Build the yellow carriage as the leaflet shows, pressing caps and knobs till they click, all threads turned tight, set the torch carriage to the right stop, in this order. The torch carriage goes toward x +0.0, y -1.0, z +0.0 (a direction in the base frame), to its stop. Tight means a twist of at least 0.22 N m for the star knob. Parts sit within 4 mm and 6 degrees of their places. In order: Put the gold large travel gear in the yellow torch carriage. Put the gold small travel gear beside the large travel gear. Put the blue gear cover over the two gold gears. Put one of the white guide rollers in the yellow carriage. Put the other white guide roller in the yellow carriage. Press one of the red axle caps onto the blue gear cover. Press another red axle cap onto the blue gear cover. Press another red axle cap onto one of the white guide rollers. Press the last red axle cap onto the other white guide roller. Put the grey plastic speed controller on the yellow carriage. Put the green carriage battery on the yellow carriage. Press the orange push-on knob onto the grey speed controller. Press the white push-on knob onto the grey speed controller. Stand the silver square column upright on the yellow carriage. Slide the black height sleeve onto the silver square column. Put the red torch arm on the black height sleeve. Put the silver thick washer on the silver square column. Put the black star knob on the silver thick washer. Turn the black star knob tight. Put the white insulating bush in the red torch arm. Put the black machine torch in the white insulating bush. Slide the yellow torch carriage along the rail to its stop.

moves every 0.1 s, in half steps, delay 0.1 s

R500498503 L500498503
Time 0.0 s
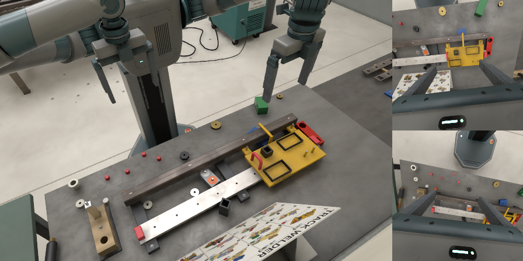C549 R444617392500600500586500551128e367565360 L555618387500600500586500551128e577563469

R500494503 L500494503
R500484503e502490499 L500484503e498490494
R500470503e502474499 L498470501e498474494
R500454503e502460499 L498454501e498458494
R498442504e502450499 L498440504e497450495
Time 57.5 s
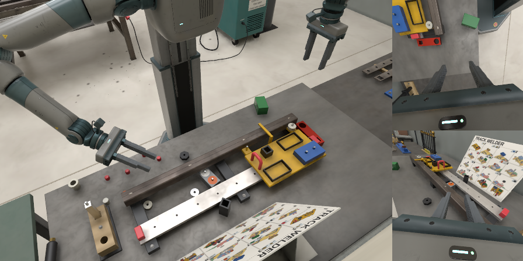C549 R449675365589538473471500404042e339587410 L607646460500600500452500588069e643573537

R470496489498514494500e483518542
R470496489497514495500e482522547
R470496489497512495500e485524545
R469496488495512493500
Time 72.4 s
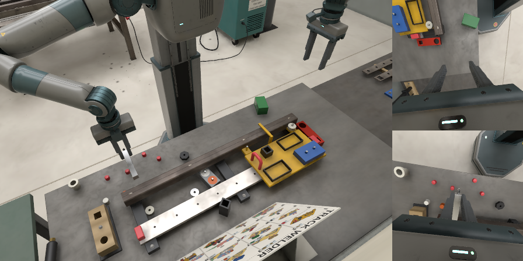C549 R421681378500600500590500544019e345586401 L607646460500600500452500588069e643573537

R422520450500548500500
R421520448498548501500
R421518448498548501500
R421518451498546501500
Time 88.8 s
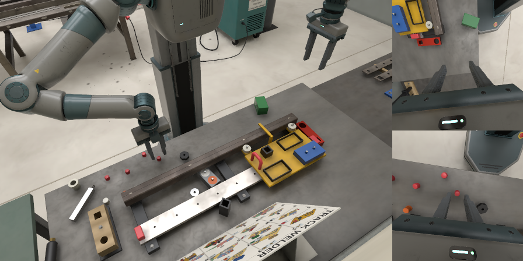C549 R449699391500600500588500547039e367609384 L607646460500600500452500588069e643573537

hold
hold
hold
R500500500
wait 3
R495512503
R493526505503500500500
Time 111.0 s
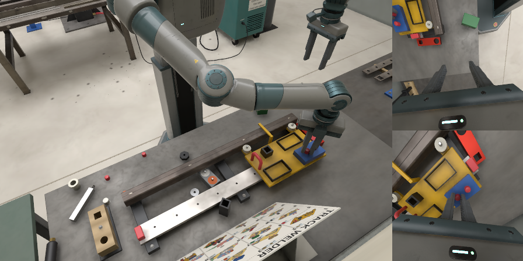C549 R589686380500600501593500464017e504611389 L608646460500600500452500588069e643573537

R497516500
hold
hold
R497504502
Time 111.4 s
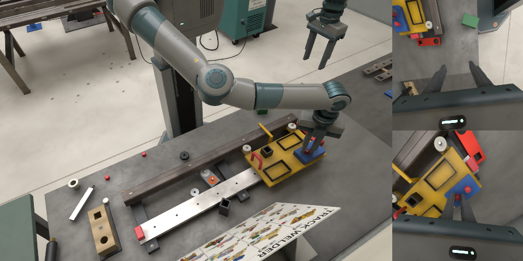C549 R589686380501600500593500464017e504611390 L607646460500600500452500588069e643573536

R497496502
R497492502
hold
hold
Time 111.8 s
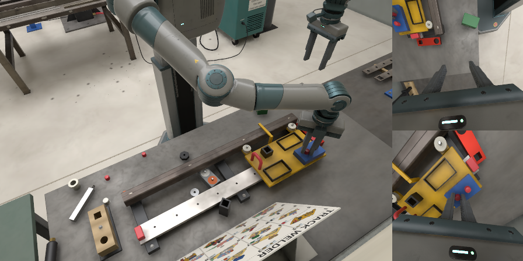C549 R589686380500600501593500464017e504611389 L608646460500600500452500588069e643573537

hold
R497496502
R498498501502500499511
hold
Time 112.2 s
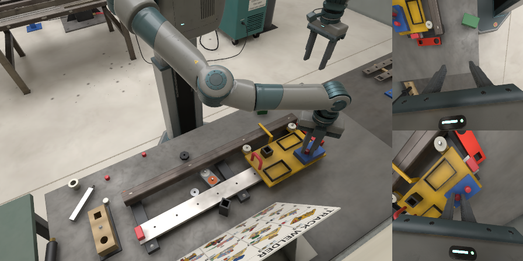C549 R589686380501600500593500464017e503611389 L608646460500600500452500588069e643573537

R496500501500500500500
R496500501
R496496501
R496480501
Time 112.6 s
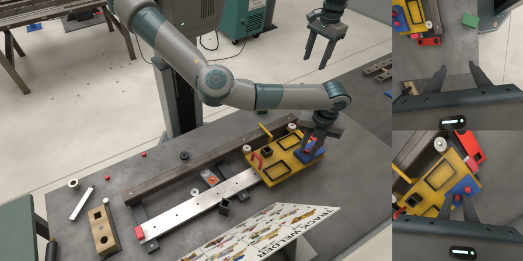C549 R589686380501600501593500464028e504611389 L608646460500600500452500588069e643573537

R496460501
R490434500500496500500
R478414501500492500500
R449410497500490500500
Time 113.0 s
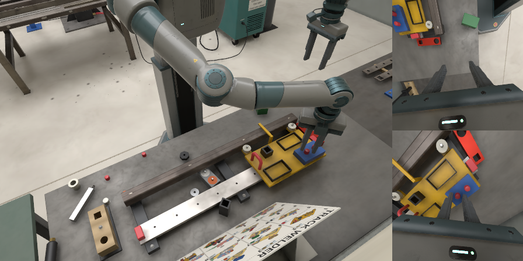C549 R589681380501600501593500464028e503609387 L608646460500600500452500588069e643573537

R417422498500488500512
R390452495500488500500e405514435
R373482495501488502500e393524439
R366506495501488502500e386532447
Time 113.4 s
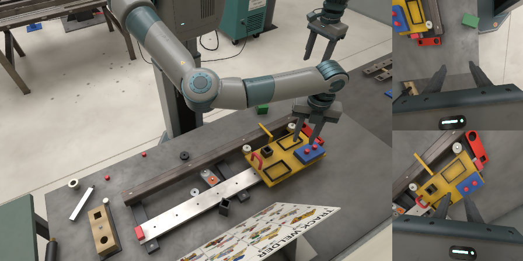C549 R578668380501600500596499471040e491607377 L608646460500600500452500588069e643573537

R363516495502486503500e383530453
R364520496502486503500e379532461
R364520496501488502500
R363522497501488502500
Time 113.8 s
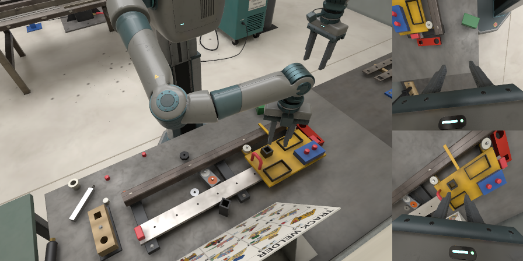C549 R553670378501600500598499479040e465613366 L608646460500600500452500588069e643573537

R362522496501488502500
R362522496502486503500
R363522495501486502500
R364522496501486502500
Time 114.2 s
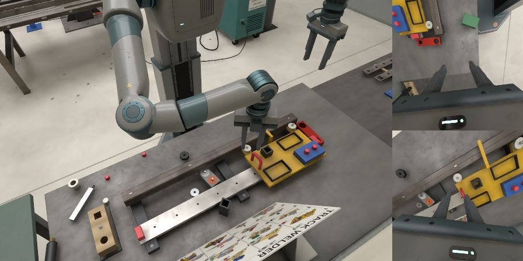C549 R530673377501600500599499486040e443615362 L607646460500600500452500588069e643573537

R366522495501488502500
R366520495501488502500
R365520493501488502500
R366520495501488502500
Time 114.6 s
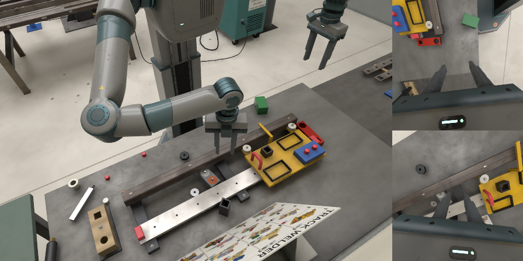C549 R508677376501600500600499494040e420615362 L608646460500600500452500588069e643573537

R364520496501488502500
R366520495501488502500
R366520495501486502500
R366520495500486500500
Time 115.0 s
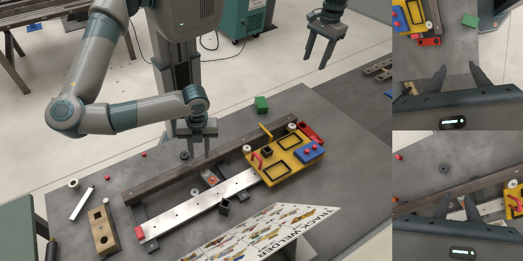C549 R488680375501600500600499500040e403612365 L607646460500600500452500588069e643573537

R366520495500486500500
R366518495500488500500
R367518497500488500500
R369518495500488500500
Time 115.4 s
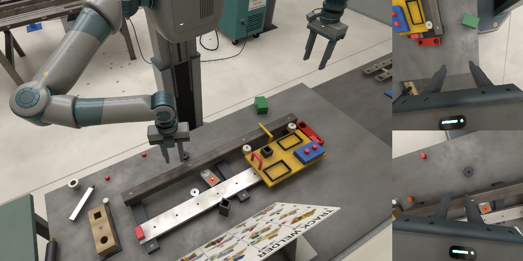C549 R462684373501600500600499509040e375603375 L607646460500600500452500588069e643573537

R369518495500488500500
R368520494501488502500
R366520495500488500500
R367520497498488501500
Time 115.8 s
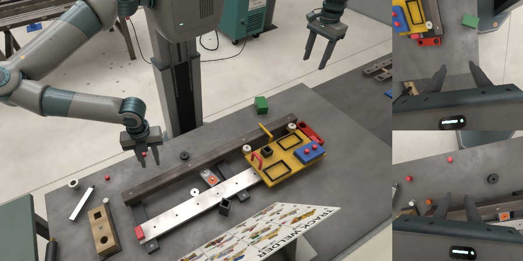C549 R443688372501600500599499516040e362596384 L607646460500600500452500588069e643573537

R367518497498486501500
R369518495498486501500
R370518494500488500500
R377520497500488500500
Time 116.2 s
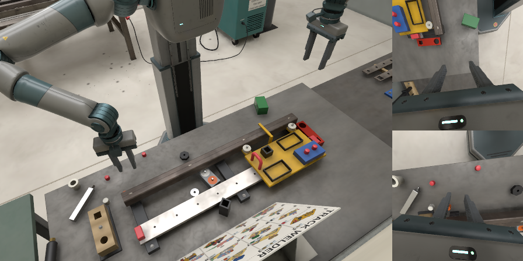C549 R420691371500600500597500524040e349583395 L607646460500600500452500588069e643573537

R390524498500490500500
R422532497500492500500
R453536499
R480528500
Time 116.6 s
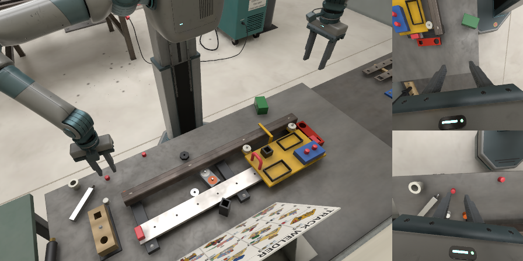C549 R401696370501600500595499530040e343575402 L607646460500600500452500588069e643573537

R493516500
hold
R500498503498500501500
hold
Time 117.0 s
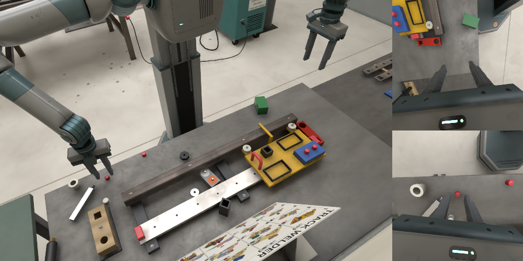C549 R399700370501600500595499531040e343576402 L607646460500600500452500588069e643573537

R500498503
hold
R500506503
R498518501
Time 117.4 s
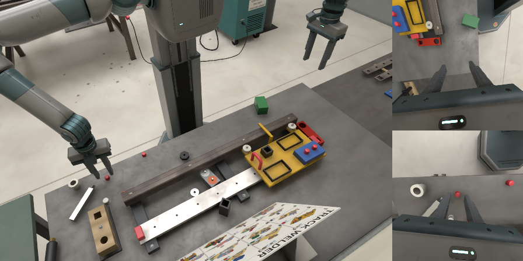C549 R399700370500600500595500531040e343576401 L607646460500600500452500588069e643573537

R498530501
R498536501
R500530503
R500520503
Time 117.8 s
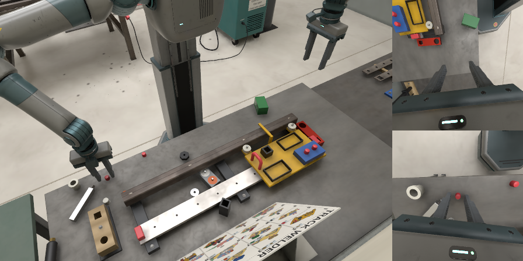C549 R399705370500600500595500531040e344579400 L607646460500600500452500588069e643573537

R500510503
hold
hold
hold
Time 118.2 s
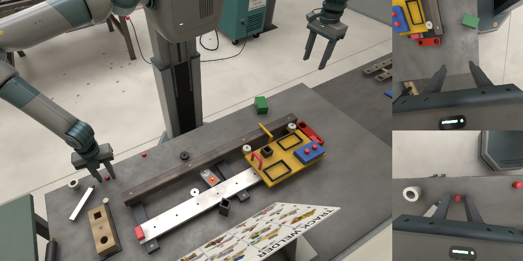C549 R398707370500600500595500531040e345580399 L607646460500600500452500588069e643573537

R500498500501500502460
hold
hold
hold
R500498503
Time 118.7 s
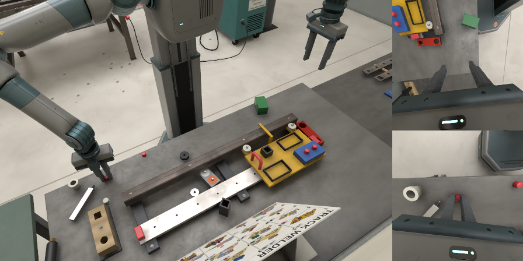C549 R398707370500600501595500530017e345580399 L607646460500600500452500588069e643573537

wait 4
R502500503
hold
hold
hold
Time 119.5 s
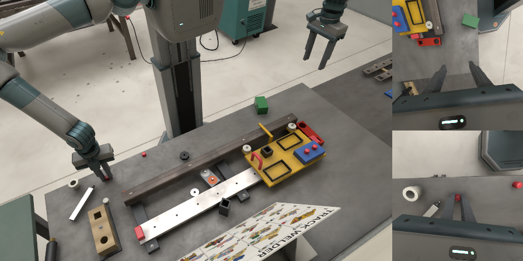C549 R399707370499600501595500530017e345580399 L607646460500600500452500588069e643573537

R502482503
R505466504
R525452507499498498500
R550448516
R585456523500498500500
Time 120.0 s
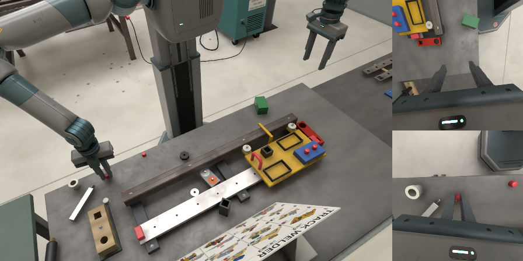C549 R401702371500600500595500531017e344578400 L607646460500600500452500588069e643573537

R611468528
R628478531
R634480532500498500500e559570441
R635482534e567578439
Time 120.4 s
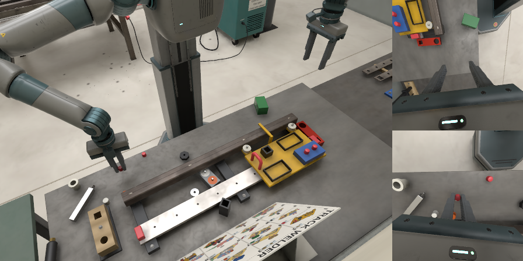C549 R420696376500600500595500532017e350587393 L607646460500600500452500588069e643573537

R635480534e578578437
R633482535500498500500e588582437
R633480535500496500500e599580436
R632482533
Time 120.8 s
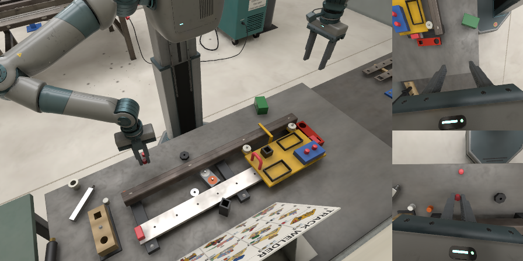C549 R440694381500600500595500532017e360597385 L607646460500600500452500588069e643573537

R635482534
R634482532500498500500
R633482535
R633480535
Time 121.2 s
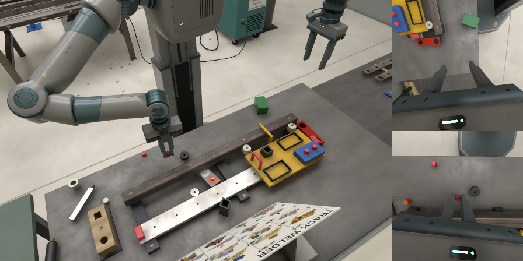C549 R463691386499600500594500534017e380611375 L607646460500600500452500588069e643573537

R633480535499498498500
R633480535
R632482533499496498500
R632482533
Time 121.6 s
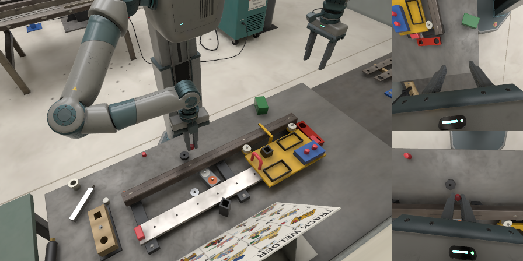C549 R489687393499600500594501535017e411622368 L607646460500600500452500588069e643573537

R632480533
R633480535
R632480533500498497500
R632482533
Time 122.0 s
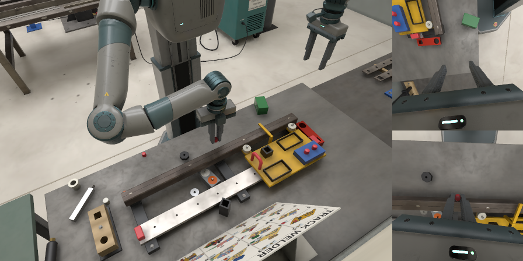C549 R509685397499600500593500536017e431625367 L608646460500600500452500588069e643573537

R632482533499496498500
R632482533e644476515
R632480533e641460515
R632480533e634460522
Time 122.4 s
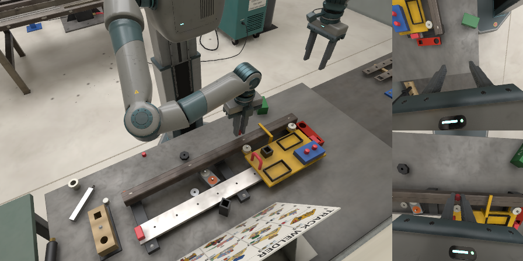C549 R535682404499600500593501538017e462623370 L608646460500600500452500588069e643573537

R632480533500498497500e629470536
R631480532
R631480532500498497500
R632480533500498497500
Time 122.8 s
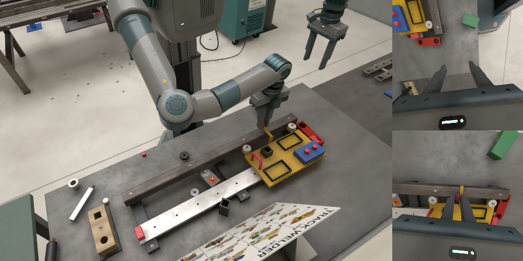C549 R555679409499600500592501539017e478619375 L608646460500600500452500588069e643573537

R629484533
R618502531499498498500
R600522527
R568540516498498497500e556508558
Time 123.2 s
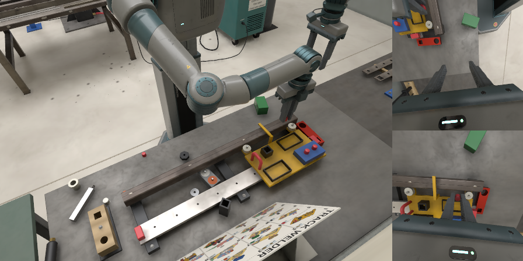C549 R580678415498600501592501540017e502613388 L608646460500600500452500588069e643573537

R536546506e528520539
R511534502
R500518500
hold
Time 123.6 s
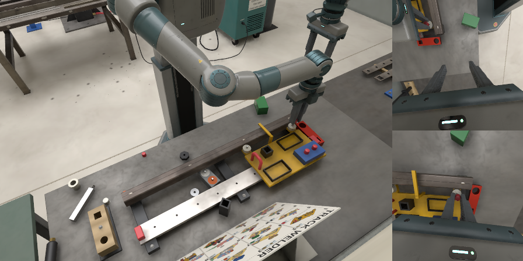C549 R587685417500600500592500540017e505615393 L608646460500600500452500588069e643573536

hold
hold
hold
hold
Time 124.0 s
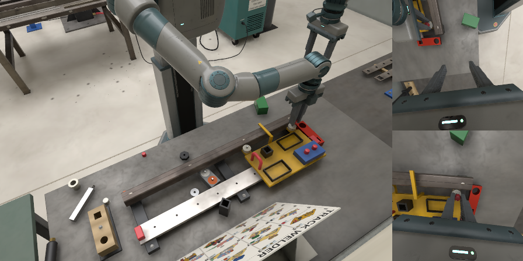C549 R587685417500600500592500540017e505616393 L608646460500600500452500588069e643573537

hold
R494496499
hold
hold
R497498500
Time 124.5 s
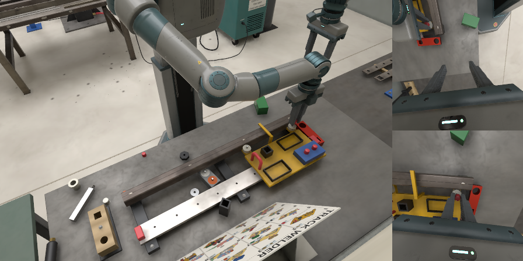C549 R587685416500600500592500540017e505616393 L608646460500600500452500588069e643573537

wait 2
R496500501501500502500
R493502500
R493504500
R494504502
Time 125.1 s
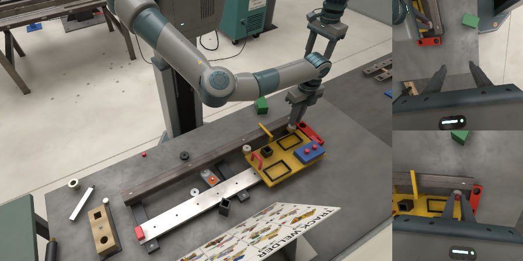C549 R586685416499600501592501540017e505616393 L608646460500600500452500588069e643573537

R496506501
R496510501
R497514500
R498514501
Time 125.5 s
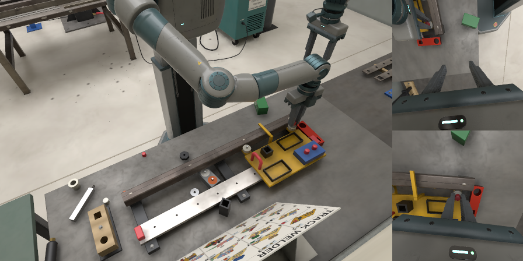C549 R586687416499600501592501540017e504616393 L608646460500600500452500588069e643573537

R498512501
R497510502
R497512502
R497516502
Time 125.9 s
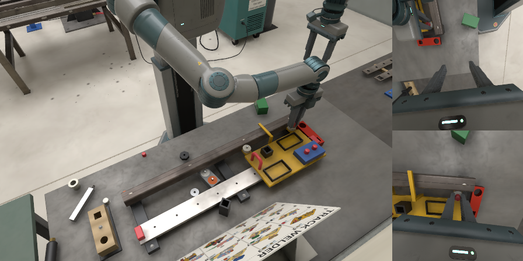C549 R586689416499600500592501540017e504617394 L607646460500600500452500588069e643573537

R497518502
R498514501
R498504501
R498494501
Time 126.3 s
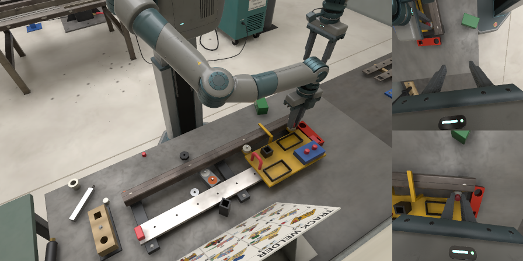C549 R586689416499600500592501540017e505617394 L607646460500600500452500588069e643573536

R498492501
hold
hold
R498496501
